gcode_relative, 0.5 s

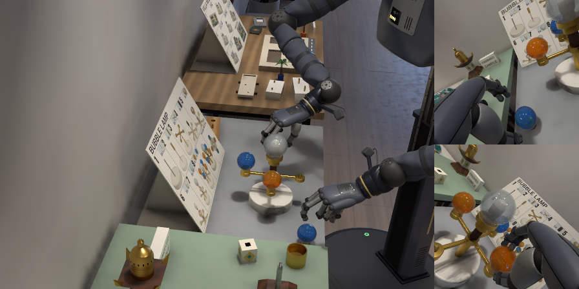R 493 10 946, 35 0 -94, 93 4 35, 43, tips 15 16 124, 24 74 125, 5 74 126, -10 43 56, -22 42 51. L 498 287 902, 26 -18 -95, -94 18 -29, 65, tips 15 -7 124, 24 -86 125, 6 -87 125, -10 -40 66, -21 -39 60. Camera 1175 1263 1864, -31 -78 -54, -93 36 2

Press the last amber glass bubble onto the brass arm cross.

T1 G91 G1 X0.0 Y0.1 Z0.0 A0.0 B0.0 C0.0 S55.1
T1 M100 (thumb) -1.3 -36.5 7.1
T1 M100 (index) 1.7 21.6 3.5
T1 M100 (middle) 0.0 22.3 4.5
T1 M100 (ring) 0.1 -0.7 1.1
T2 G91 G1 X14.3 Y-12.7 Z-45.3 A-1.3 B-0.2 C0.0 S64.0
T2 M100 (thumb) 0.0 1.4 0.0
T2 M100 (index) 0.0 -1.2 0.0
